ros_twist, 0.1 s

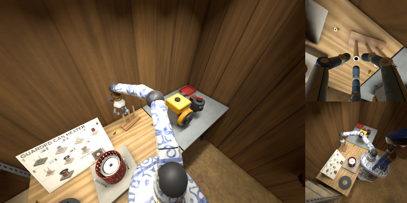R 642 51 202, -1 -1 -100, 20 -98 1, 30, tips 0 -24 146, 20 12 146, -20 11 146. Base. Camera 13 110 842, 65 -36 -67, -49 -87 0

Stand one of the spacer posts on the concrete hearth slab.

twist: {linear: {x: -0.001, y: -0.002, z: -0.056}, angular: {x: 0.00, y: 0.00, z: 0.00}}
gripper: {position: 0.032}
thumb: {thumb_x: 0.000, thumb_y: 0.000, thumb_z: 0.000}
index: {index_x: 0.000, index_y: 0.000, index_z: 0.000}
middle: {middle_x: 0.000, middle_y: 0.000, middle_z: 0.000}
cmd_vel: {linear: {x: 0.000, y: 0.000}, angular: {z: 0.00}}
